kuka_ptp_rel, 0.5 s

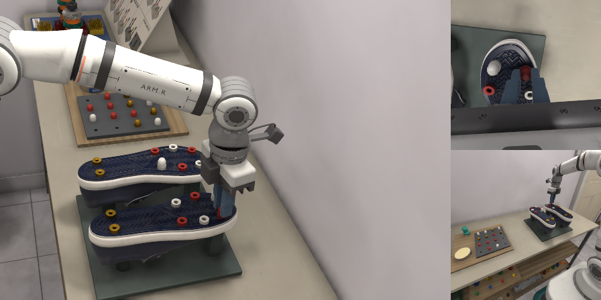R joints 14 21 85 0 73 -26, 593 -130 935, 1 -1 -100, 21 -98 1, 14. Torso joints 295. Base. Camera 281 -868 1663, 30 74 -60, 95 -31 10

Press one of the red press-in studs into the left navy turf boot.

PTP_REL {A1 -0.03, A2 -0.41, A3 -1.29, A4 0.00, A5 1.63, A6 0.02}
GRIP(0.2)
